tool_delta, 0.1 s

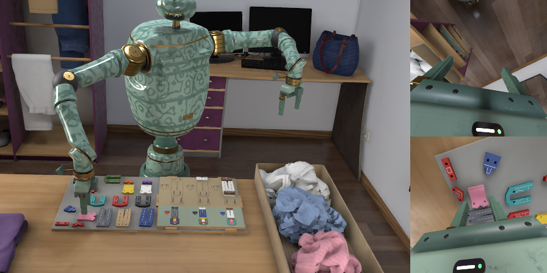R -365 981 1416, 0 100 1, -2 -1 100, 46. L 421 803 1985, 0 100 0, 71 0 71, 110. Base. Camera 1042, 2 43 90, 100 -6 0

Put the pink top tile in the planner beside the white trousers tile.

R503498516500501500500 L500501500 B500500500
